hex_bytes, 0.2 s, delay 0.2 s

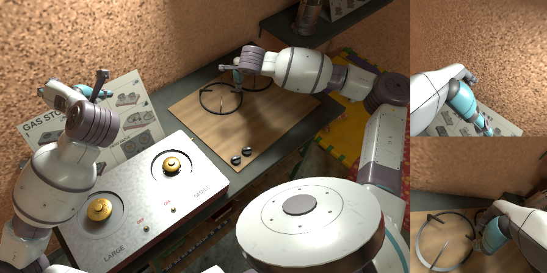R 152 910 939, 0 100 0, 5 0 100, 23, tips 21 36 153, 29 79 155, 6 80 154. L -322 600 592, 3 61 79, 99 11 -12, 119, tips 21 13 152, 30 -130 154, 6 -130 154. Camera 1013, 1 81 59, 100 -2 0

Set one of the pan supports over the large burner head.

84A7FD8C1800800800EC580180F8008007C08018007CF801800800800800800800000800800800800800800800800800
